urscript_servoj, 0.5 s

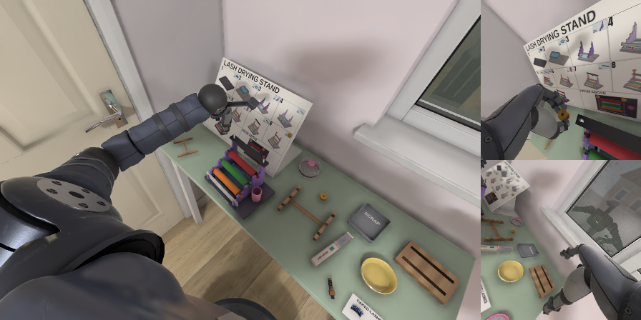R joints -51 53 36 138 58 -37 2, 378 -329 229, 32 12 -94, 88 32 34, 96, tips 15 -12 123, 24 105 125, 7 107 126, -10 40 65, -21 39 60. L joints 26 49 -25 102 25 -82 56, 563 391 171, 1 0 -100, -86 -52 -1, 18, tips 15 -31 124, 24 -63 125, 6 -63 125, -10 -42 56, -22 -42 51. Torso joints 798. Base. Head 33 51. Camera 113 41 703, 52 34 -78, 54 -84 0
servoj([-0.8902, 0.9230, 0.6293, 2.4158, 1.0143, -0.6387, 0.0359]) # right
rq_move(0) # right
set_thumb([0.015, -0.012, 0.123]) # right
set_index([0.024, 0.105, 0.125]) # right
set_middle([0.007, 0.107, 0.126]) # right
set_ring([-0.010, 0.040, 0.065]) # right
set_little([-0.021, 0.039, 0.060]) # right
servoj([0.4523, 0.8588, -0.4381, 1.7788, 0.4290, -1.4241, 0.9792]) # left
rq_move(208) # left
set_thumb([0.015, -0.031, 0.124]) # left
set_index([0.024, -0.063, 0.125]) # left
set_middle([0.006, -0.063, 0.125]) # left
set_ring([-0.010, -0.042, 0.056]) # left
set_little([-0.022, -0.042, 0.051]) # left
set_torso([0.798])
set_base([0.000, 0.000, 0.0000])
set_head([0.5751, 0.8984])

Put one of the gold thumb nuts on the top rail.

servoj([-0.8909, 0.9222, 0.6298, 2.4165, 1.0144, -0.6384, 0.0354]) # right
set_index([0.024, 0.106, 0.124]) # right
set_little([-0.021, 0.039, 0.059]) # right
servoj([0.4972, 0.7849, -0.4791, 1.8383, 0.3563, -1.5739, 1.0652]) # left
rq_move(248) # left
set_thumb([0.016, -0.040, 0.121]) # left
set_index([0.022, -0.059, 0.124]) # left
set_middle([0.006, -0.058, 0.123]) # left
set_ring([-0.010, -0.042, 0.057]) # left
set_base([0.000, 0.000, -0.0002])
set_head([0.5725, 0.8987])
